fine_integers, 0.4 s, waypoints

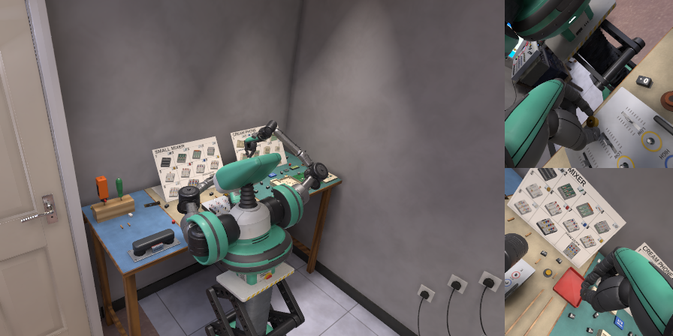R 471 -335 292, 2 1 -100, 98 17 2, 0, tips 15 41 123, 17 53 126, 7 44 68, -10 41 61, -21 41 55. L 352 -158 49, 0 -1 -100, 97 -26 0, 10, tips 14 -29 125, 15 -64 126, 7 -45 63, -10 -43 56, -22 -42 51. Base. Camera -785 764 1065, 66 -60 -45, -63 -77 8
47053,-33495,29188,20111,23972,285,0,1487,4134,12332,1735,5282,12572,659,4416,6845,-985,4099,6060,-2150,4050,5490,35202,-15777,4866,24850,19143,-93,1034,1372,-2910,12474,1496,-6396,12607,684,-4492,6304,-1023,-4323,5621,-2234,-4181,5060,0,0,0

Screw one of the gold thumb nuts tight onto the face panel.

47054,-33481,29189,20111,23972,285,33,1526,4532,12267,1768,5006,12485,660,4425,6846,-996,4078,6076,-2107,4040,5512,35196,-15795,4874,24843,19146,-99,1451,1471,-2588,12473,1528,-6772,12606,587,-4412,7124,-1012,-3924,6364,-2099,-3945,5670,0,5,2
